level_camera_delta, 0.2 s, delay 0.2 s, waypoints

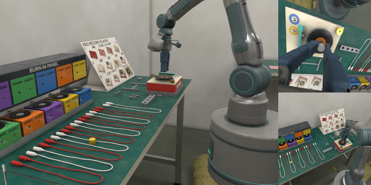R 129 260 1290, -4 99 -15, -35 -15 -92, 19. Base. Camera 382, 0 29 96, 100 1 0

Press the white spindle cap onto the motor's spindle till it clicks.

R500516500499500500481 B501499500
